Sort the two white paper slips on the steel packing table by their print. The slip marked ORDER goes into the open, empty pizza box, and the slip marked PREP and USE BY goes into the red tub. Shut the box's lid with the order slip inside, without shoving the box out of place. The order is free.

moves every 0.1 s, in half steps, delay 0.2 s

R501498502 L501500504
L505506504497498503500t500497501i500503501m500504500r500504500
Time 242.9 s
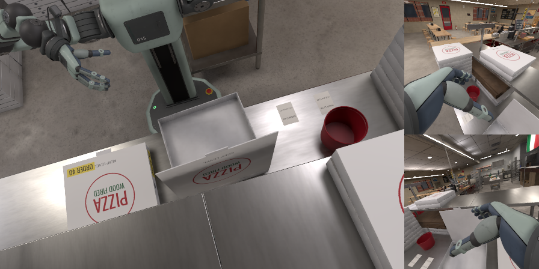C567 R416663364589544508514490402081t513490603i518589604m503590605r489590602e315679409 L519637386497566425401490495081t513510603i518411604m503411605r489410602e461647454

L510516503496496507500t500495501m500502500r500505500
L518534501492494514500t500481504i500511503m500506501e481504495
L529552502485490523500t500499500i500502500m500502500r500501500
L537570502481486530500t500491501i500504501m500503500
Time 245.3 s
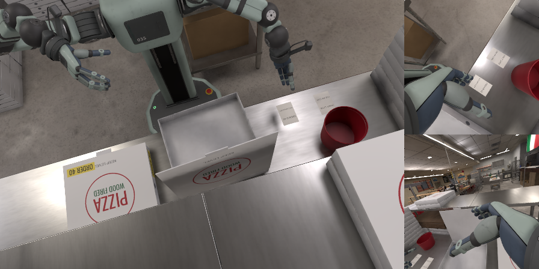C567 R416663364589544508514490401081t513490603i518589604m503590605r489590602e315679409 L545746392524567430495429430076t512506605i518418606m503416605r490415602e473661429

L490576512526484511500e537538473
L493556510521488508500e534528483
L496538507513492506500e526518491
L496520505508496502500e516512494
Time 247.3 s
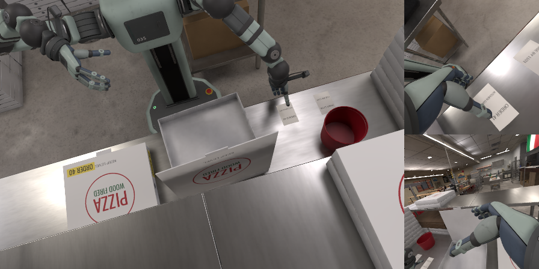C567 R416663364589544508514490401081t513490603i518589604m503590605r489590602e315679409 L543776396525585453516449416077t512506605i518417606m503416605r490415602e488673421

L499542502i500499499e516530488
L499530502i500499499e516520494
L499518502e515512498
L499510502i500498499e512506501
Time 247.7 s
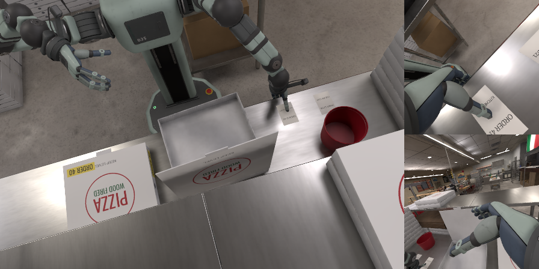C567 R416663364589544508514490401081t513490603i518589604m503590605r489590602e315679409 L544787396524585454516450415077t512506605i518417606m503416605r490415602e493679419

Lt500498501i500496499r500501500
Lt500491502i500499500m500502500r500504500
Lt500489502
L500502500t500488503i500502501m500502500
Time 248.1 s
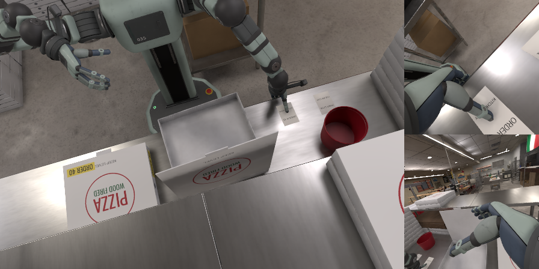C567 R416663365589544508514490402081t513490603i518589604m503590605r489590602e315679409 L543789396524585453516449416080t513509604i518417606m503416605r490416602e496680419

Lt500491502i500501500
L499504512498500501500t500490502
L496506522493500502500t500489502i500502500r500502500
L492510535489502503500t499488502i500502501m500502500
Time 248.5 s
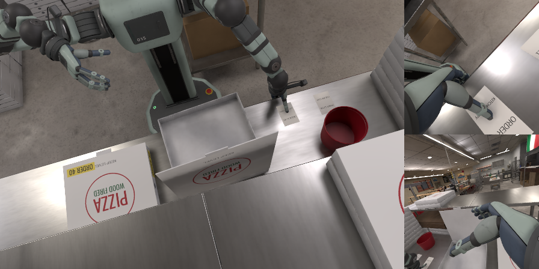C567 R416663364589544508514490401081t513490603i518589604m503590605r489590602e315679409 L543789396525585453516449416078t513507604i518416606m503417605r490418602e496680419

L489512545484502504500t499499500i500498499m500498500r500496500
L488512551482502505500
L488512549482500505500
R501498502 L491508539484500504500t499496501
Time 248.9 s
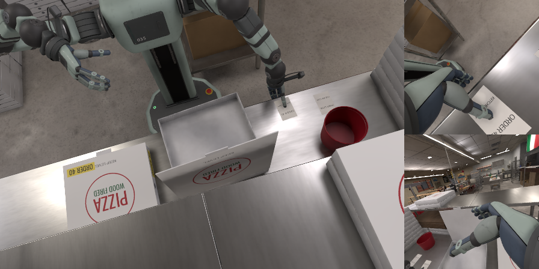C567 R416663364589544508514490401081t513490603i518589604m503590605r489590602e315679409 L541790402523579443515440422078t513508604i518418606m503417605r490418602e498677423

L492502529489502503500t499495502
L495492517t499494502
L498482506498500501500t499494502
L501476496498500499500t500496501
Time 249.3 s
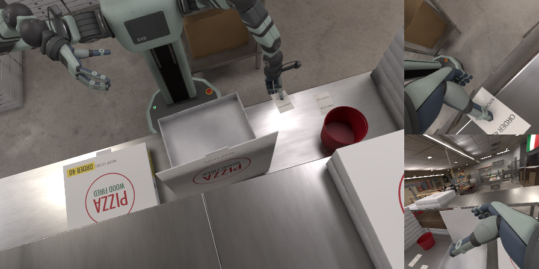C567 R416663364589544508514490401081t513490603i518589604m503590605r489590602e315679409 L540791409521573435516432428080t512508604i518416605m503416605r490415602e503675428

L501474490496500499500t501499500i500503500m500501500r500502500
L502474486494500498500t501498500i500506501m500505500r500505500
L502476486492500498500i500506500r500505500
L504480487492500498500t500497499i500505500m500505500r500505500
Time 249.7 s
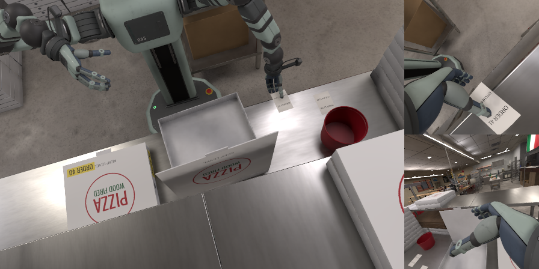C567 R416663364589544508514490401081t513490603i518589604m503590605r489590602e315679409 L540786408521572433516430430074t512503605i518417605m503416605r490416602e502671430

L503484488494500498500i500504500m500505500r500505500
L502490494t500498499i500505500m500505500r500505500
Lt500496500i500505500m500505500r500505500
Lt500494500i500504500m500505500r500505500
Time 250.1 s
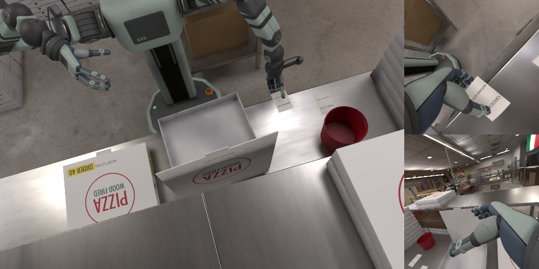C567 R416663364589544508514490401081t513490603i518589604m503590605r489590602e315679409 L540782405522568430515427433065t513500605i517423605m503422605r490422602e501669432

Lt500494500i500505500m500505500r500505500
Lt500495500i500505500m500505500r500505500
Lt500495500m500505500r500505500
Lt500495500i500505500m500505500r500505500
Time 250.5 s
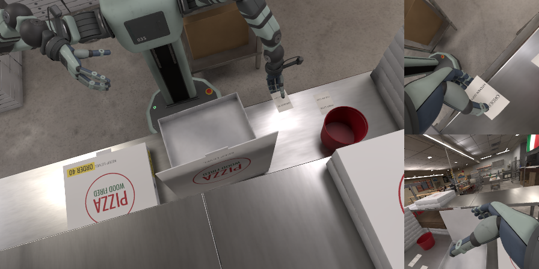C567 R416663364589544508514490401081t513490603i518589604m503590605r489590602e315679409 L540782404522568430515427433053t513495604i517430605m504429605r490429602e501669432

Lt500495500i500505500m500505500r500505500
Lt500495500i500505500m500505500r500505500
Lt500495500i500505500m500505500r500505500
Lt500496500i500505500m500505500r500505500
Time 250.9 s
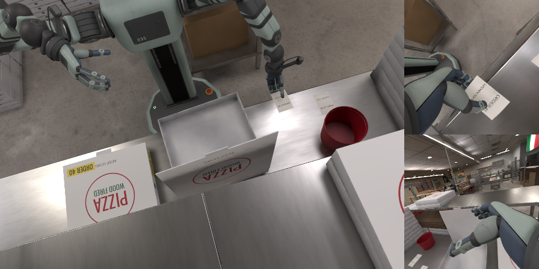C567 R416663364589544508514490401081t513490603i518589604m503590605r489590602e315679409 L540782405522568430515427433042t513489604i517435605m504435605r490435602e501669432

Lt500496500i500505500m500505500r500505500
Lt500496500i500505500m500505500r500505500
Lt500496500i500505500m500505500r500505500
Lt500496500i500505500m500505500r500505500
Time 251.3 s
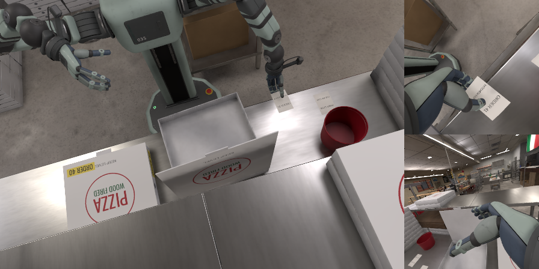C567 R416663364589544508514490401081t513490603i518589604m503590605r489590602e315679409 L540782405522568430515427433031t513484604i517441605m504440605r490441602e501669432

Lt500496500i500506500m500505500r500505500
Lt500496500i500506500m500506500r500505500
Lt500495500i500506500m500506500r500505500
Lt500495500i500506500m500506500r500505500
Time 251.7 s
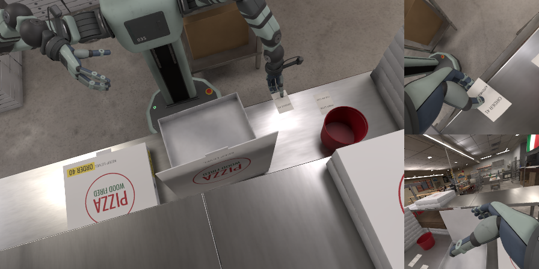C567 R416663364589544508514490401081t513490603i518589604m503590605r489590602e315679409 L540782405522568430515427433020t513480604i517447606m504446606r490446602e501669432

Lt500495500i500506500m500506500r500505500
Lt500495500i500506500m500506500r500505500
Lt500495500i500506499m500506500r500505500
Lt500495500i500507498m500506499r500505500
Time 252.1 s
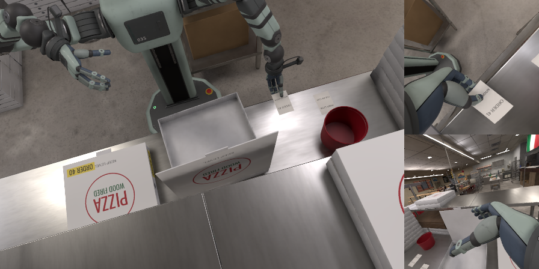C567 R416663364589544508514490401081t513490603i518589604m503590605r489590602e315679409 L540782405522568430515427433008t513475604i517454606m504454606r490452602e501669432

Lt500495500m500506499r500505500
Lt500495500r500505500
Lt500494500r500504500
Lt500493499
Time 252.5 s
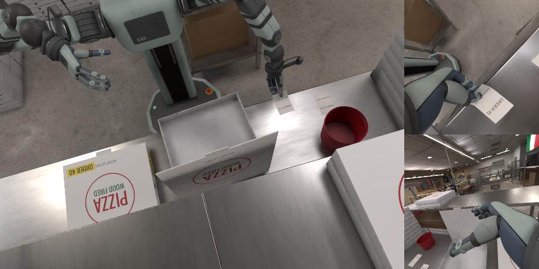C567 R416663364589544508514490401081t513490603i518589604m503590605r489590602e315679409 L540782405522568430515427433000t513470605i518460605m504460605r490458602e501669432

Lt500492499
Lt500494498i500501499
Lt500490497i499504499m500503499
Lt501485495i499508497m500504498
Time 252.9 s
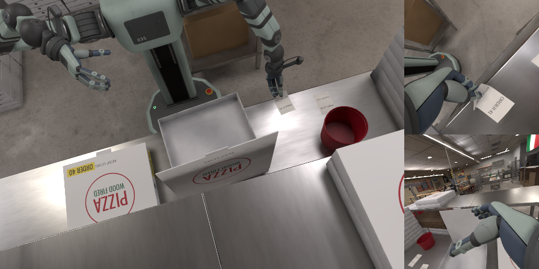C567 R416663364589544508514490401081t513490603i518589604m503590605r489590602e315679409 L540782405522568430515427433000t513469606i518458605m504461605r490461602e501669432

L500490500t501485495
L501478496504500501500m501504498
L498460491508500502500m501504498
L492444485510502503500e463474504
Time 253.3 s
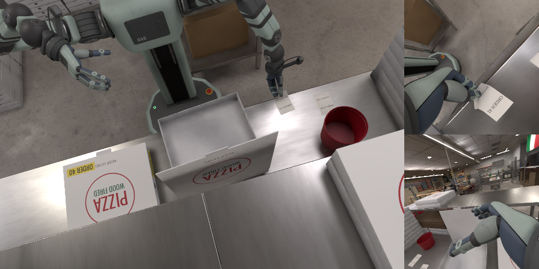C567 R416663364589544508514490401081t513490603i518589604m503590605r489590602e315679409 L541781404522569430515427433000t513466605i518457606m503462605r490461602e501668432

L480430476510504503500e452468507
L466426467508506502500e447468510
L447430458505506504500e445470511
L433436452505508504500
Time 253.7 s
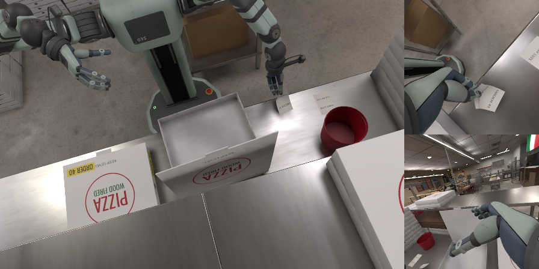C567 R416663364589544508514490401081t513490603i518589604m503590605r489590602e315679409 L538769400519574435515432428000t513466605i518457606m504462605r490461602e494663434

L423450449503508503500
L420464446501508502500
L416476443501508502500
L413488440501506502500
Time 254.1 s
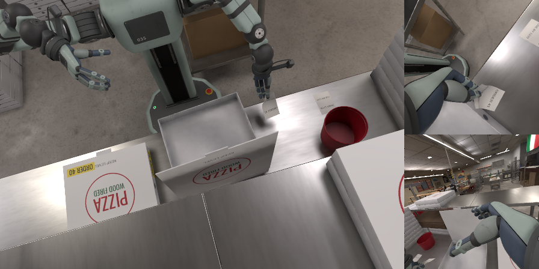C567 R416663364589544508514490401081t513490603i518589604m503590605r489590602e315679409 L525757390514576436513435425000t513466605i518457606m504462605r490461602e481657436

L413502442499506502500e487508486
L414514444499506502500e516512486
L422524447e531520478
L427536450499502502500e531532465
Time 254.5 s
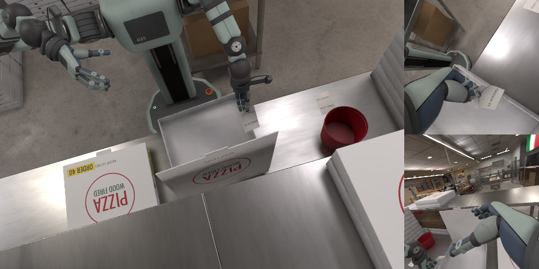C567 R416663364589544508514490401081t513490603i518589604m503590605r489590602e315679409 L507755376510576436510436424000t513466605i518457606m504462605r490461602e475657434

L433550456e525544455
L440558462e516552451
L450554469e509548455
L462546479t501486495e503542461
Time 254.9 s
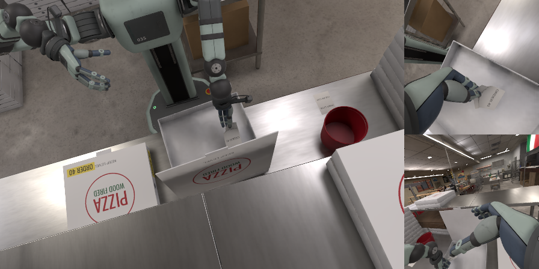C567 R416663364589544508514490401081t513490603i518589604m503590605r489590602e315679409 L489764364508577436509436424000t513466605i518457606m504462605r490461602e481663428

L477534487t501489496i499506498m500501499r500498500e502532471
L487522494t500498498i499498499m499493500r499493500
L496510499t500507499i500491500m500489499r500489500
Lt500509499i500491499m500489499r500487500
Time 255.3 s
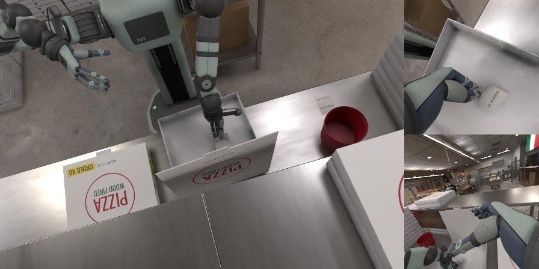C567 R416663364589544508514490401081t513490603i518589604m503590605r489590602e315679410 L482773359508577436509436424000t513466605i518457606m504462605r490461602e482671420

Lt500510500i500488498m500488500
Lt500505500i500493499m500493501r500494500
Li500497500
Li500500501
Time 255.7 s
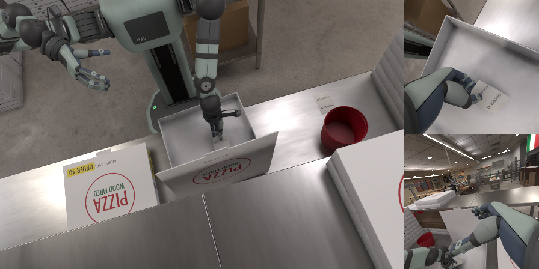C567 R416663364589544508514490401081t513490603i518589604m503590605r489590602e315679410 L482774359508577436509436424011t513473604i518449605m503450604r489448602e482672419

Lt500501500i500499500m500498500r500498500
L500498508t500505500i500495500m500495500r500495500
L499494516t500508500i500492500m500492500r500492500
L499484525t500511500i500490500m500490500r500489500
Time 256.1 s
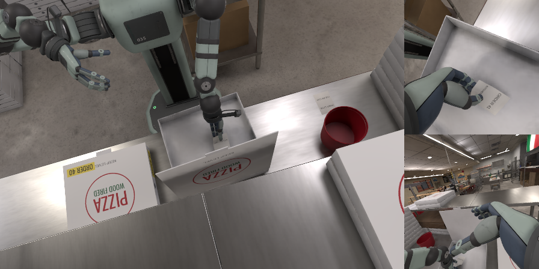C567 R416663364589544508514490401081t513490603i518589604m503590605r489590602e315679410 L482774359508577436509436424017t513475604i518446605m503445605r489445602e482672419

L499472533t500512500i500489500m500489500r500489500
L499456533t500512500i500489500m500488500r500488500e514470533
L499440527t500512500i500488500m500488500r500488500
L501442519t500512500i500488500m500488500r500488500
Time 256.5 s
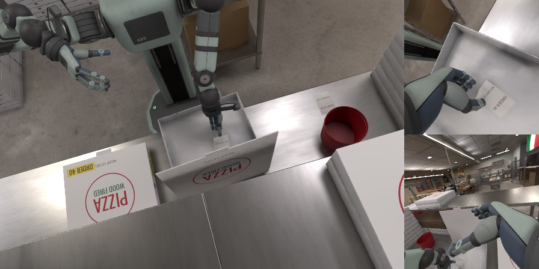C567 R416663364589544508514490401081t513490603i518589604m503590605r489590602e315679410 L481770364508577436509436424041t513487604i518434605m503434605r489433602e482669423

L501454511t500512500i500488500m500488500r500489500
L500474506t500510500i500491500m500491500r500491500e507492510
hold
hold
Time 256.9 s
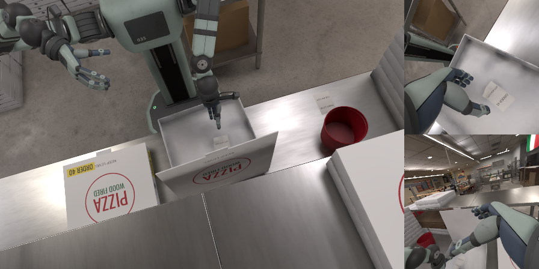C567 R416663364589544508514490402081t513490603i518589604m503590605r489590602e315679410 L481760367508576436509436424066t513500604i518421605m503421605r489420603e484662430

hold
L512496508502498501500
L525494513504494499500
L545492519507488498500e526504505
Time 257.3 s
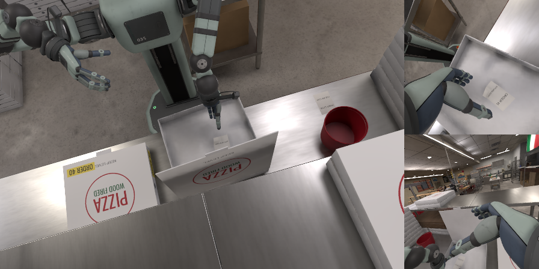C567 R416663364589544508514490401081t513490603i518589604m503590605r489590602e315679409 L481759367508577436509436424078t513506604i518416605m503416605r489415603e485662431

L564492524511486499500e533508507
L582492532515482498500e531506509
L593492537515478498500e524504509
L597496538515478498500e524506505
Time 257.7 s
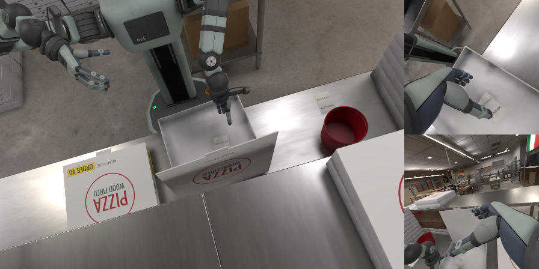C567 R416663364589544508514490401081t513490603i518589604m503590605r489590602e315679409 L492758372514581443516441421078t513506604i518416605m503416605r489415603e490662433

L599500539516480496500
L599504539514482496500
L597510538511484497500
L597514540511486499500
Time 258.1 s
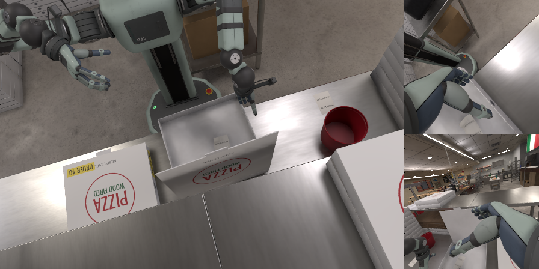C567 R416663364589544508514490401081t513490603i518589604m503590605r489590602e315679410 L513757380524586455527450418078t513506604i518416605m503416605r489415603e495663435

L599518540509490498500
L597522538505492497500
L595524539502494499500
L595526539502496499500
